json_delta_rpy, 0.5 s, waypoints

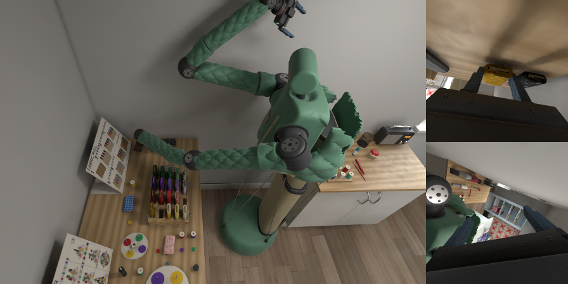R 114 -293 965, -82 -22 -52, -30 -60 74, 110. L 784 -159 26, -66 -11 -74, 17 -99 -1, 55. Base. Camera 485 950 1462, -3 -65 -76, -99 -7 10

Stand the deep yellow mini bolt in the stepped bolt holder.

{"right": {"position": {"x": -0.4, "y": 1.6, "z": 0.3}, "rotation": {"roll": -0.1, "pitch": 0.0, "yaw": 0.0}}, "left": {"position": {"x": -7.1, "y": 66.0, "z": 136.1}, "rotation": {"roll": 1.9, "pitch": -13.4, "yaw": -0.3}, "grip": 0.41}}
